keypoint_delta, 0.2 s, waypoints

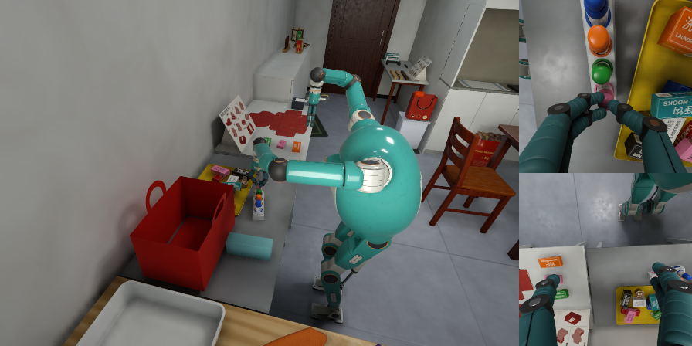R 300 595 1402, 0 100 0, -24 0 -97, 126, tips 0 -75 146, 12 74 147, -12 74 147. L 21 873 1171, 0 100 1, -99 0 15, 2, tips 0 12 145, 12 -10 146, -12 -5 143. Base. Camera 986, 2 57 82, 100 -3 0

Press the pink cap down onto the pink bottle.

R498500501501502499501500499i500500500m500500500 L500513500505500496496500498t500496499i500502499m500495503 B500500500
